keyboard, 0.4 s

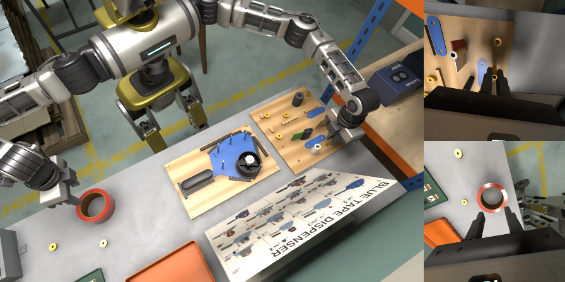R -393 655 187, 0 100 0, -36 0 93, 44. L 377 757 391, 0 100 0, 35 0 -94, 10. Base. Camera 1659, -3 89 46, 100 3 0

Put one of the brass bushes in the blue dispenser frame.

L> r51 x3
